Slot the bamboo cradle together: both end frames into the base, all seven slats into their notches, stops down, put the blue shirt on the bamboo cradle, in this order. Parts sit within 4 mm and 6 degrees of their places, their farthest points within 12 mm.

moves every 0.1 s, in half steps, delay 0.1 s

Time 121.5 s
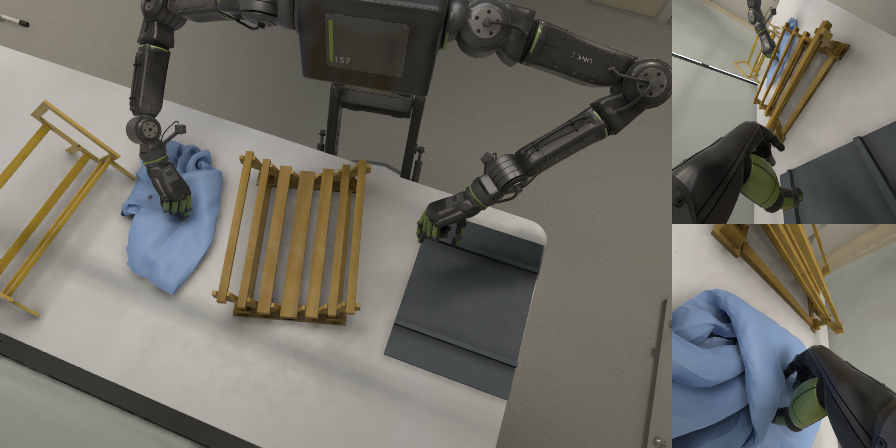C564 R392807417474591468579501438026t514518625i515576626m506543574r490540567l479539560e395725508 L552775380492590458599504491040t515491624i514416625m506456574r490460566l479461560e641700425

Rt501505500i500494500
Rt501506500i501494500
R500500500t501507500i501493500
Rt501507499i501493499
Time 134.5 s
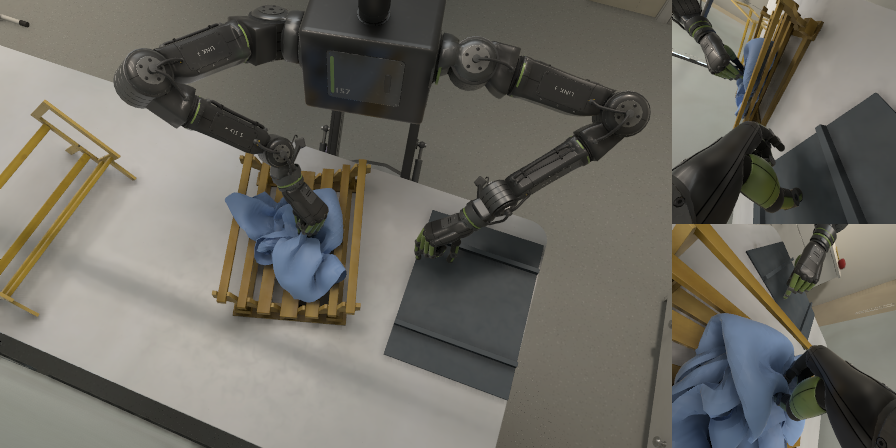C564 R476785390475591465591509458000t514538624i516556625m507545563r490543556l478542551e407691423 L553799380492590458599504491040t515491624i514416625m506456574r490460566l479461560e641723426

hold
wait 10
Rt505532485i506470484
Rt503520491i503481491m500500502r500499502l501499502
Rt501501498i500499498m500499505r500499503l501498505
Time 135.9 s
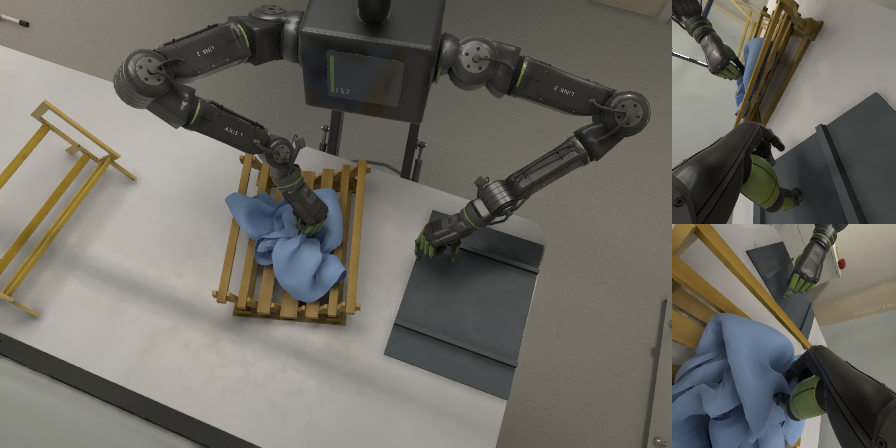C564 R476786390475591466591509458000t514538624i516556625m507545563r490543556l478542551e407691423 L553799380492590458599504491040t515491624i514416625m506456574r490460566l479461560e641723426

Rt500490500i497509500m500498509r499499506l501497506
Rt500489501i495511501m500499509r500499505l500499506
Rt501489501i497511501m500500503
Rt500495501i498504501m500500502r500500502l500500502
